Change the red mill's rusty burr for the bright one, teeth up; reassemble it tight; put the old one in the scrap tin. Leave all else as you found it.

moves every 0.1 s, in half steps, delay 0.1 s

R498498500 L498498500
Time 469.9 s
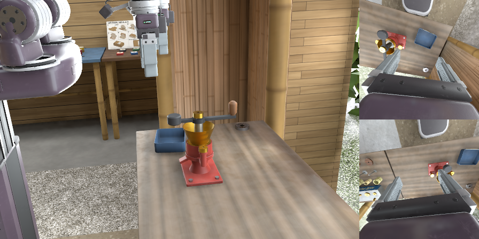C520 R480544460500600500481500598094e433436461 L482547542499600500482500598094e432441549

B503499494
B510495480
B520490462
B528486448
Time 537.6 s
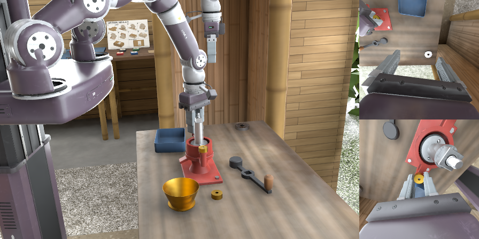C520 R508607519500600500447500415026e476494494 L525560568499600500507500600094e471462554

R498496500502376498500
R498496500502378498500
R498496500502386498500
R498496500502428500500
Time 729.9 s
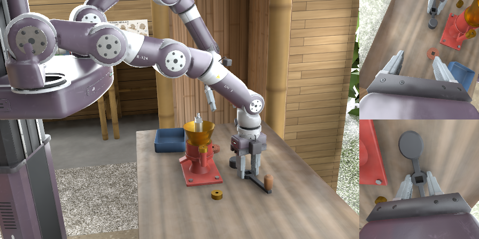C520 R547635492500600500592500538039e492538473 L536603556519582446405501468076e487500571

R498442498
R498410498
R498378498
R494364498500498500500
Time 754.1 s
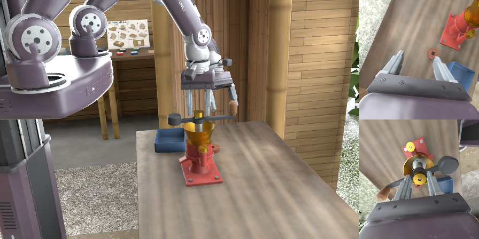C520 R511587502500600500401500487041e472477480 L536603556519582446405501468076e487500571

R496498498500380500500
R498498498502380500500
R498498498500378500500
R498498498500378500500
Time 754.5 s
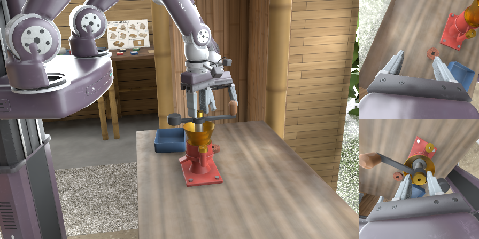C520 R511587502500600500447500415041e472477480 L536603556519582446405501468076e487500571

R498498498500380500500
R498498498502396500477
R498498498502476500500
R498498500500566500500
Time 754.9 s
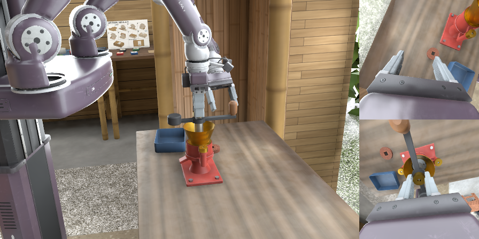C520 R511587502500600500505500400031e472477480 L536603556519582446405501468076e487500571

R498498500500612500500
R498498500500622498500
R498498500500622500500
R498498500500622500500
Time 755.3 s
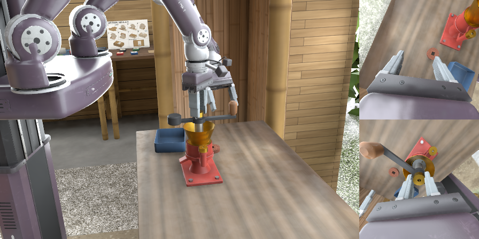C520 R511587502500600500429500430031e472477480 L536603556519582446405501468076e487500571

R498498500500622500500
R500498500500622500500
R500498500500622500500
R500498502500622500500
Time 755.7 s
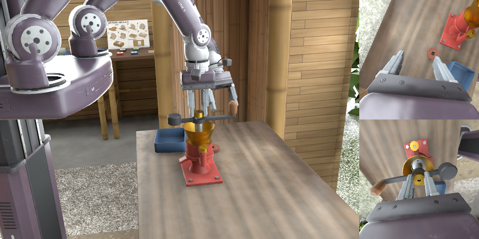C520 R510587502500600500401500511029e472477480 L536603556519582446405501468076e487500571

R500498502500622500500
R500498502500622498500
R502498500500622498500
R502498500500622498500
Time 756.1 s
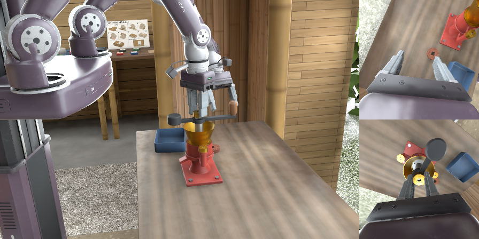C520 R510587502500600500445500584029e472477480 L536603556519582446405501468076e487500571

R502498500500622498500
R502500500500620498500
R502500500500620500500
R502500500500622500500
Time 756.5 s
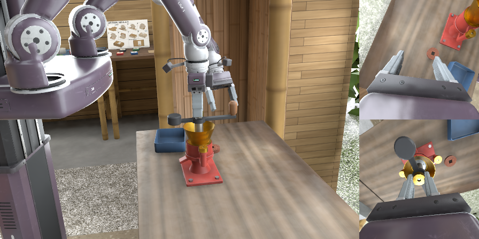C520 R510587502500600500530500595029e472477480 L536603556519582446405501468076e487500571

R502498498498622500500
R502498498498622500500
R502498498498622500500
R502498498500620500500
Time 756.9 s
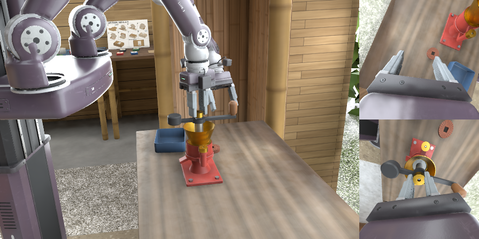C520 R510587502500600500588500547029e472477480 L536603557519582446405501468076e487500571

R500498498500620500500
R500498498500622500500
R500498498498622500500
R500498498498614500500
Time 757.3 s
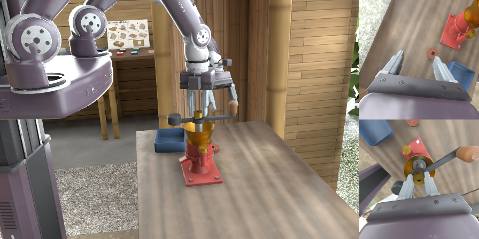C520 R511587502500600500592500462029e472477479 L536603556519582446405501468076e487500571

R500498498500572500500
hold
R500498498500504498500
hold
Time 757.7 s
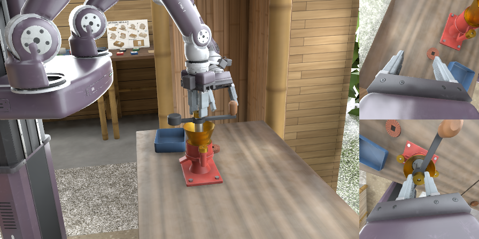C520 R511587502500600500568500426029e472477479 L536603556519582446405501468076e487500571

hold
R500498498500450500512
R500498498500402500500
R498500498500380498500
R496498498500380498500
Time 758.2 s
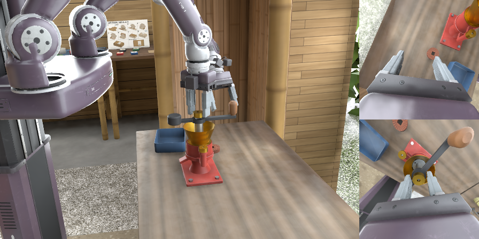C520 R511587502500600500593500463041e472477480 L536603556519582446405501468076e487500571

R496498498500380500500
R496498498500378500500
R498500498502378500500
R498500498500380500500
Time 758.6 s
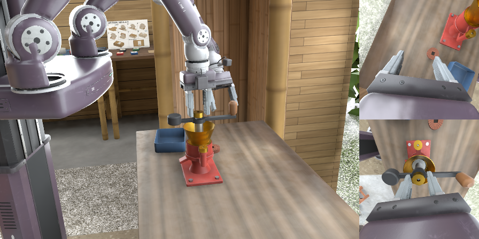C520 R511587502501600500592500539041e472477480 L536603556519582446405501468076e487500571

R498498498500380500500
R496498498500380500500
R498498498500380500500
R498498498500380500500
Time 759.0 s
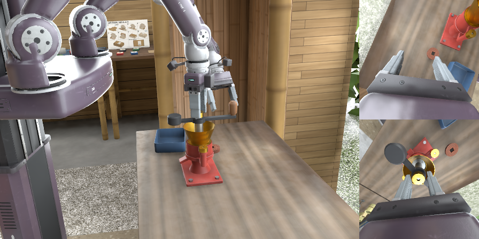C520 R511587502501600500528500596041e472477480 L536603556519582446405501468076e487500571

R498498498500378500500
R498498498500380500500
R498498498500380500500
R498498498500380500500
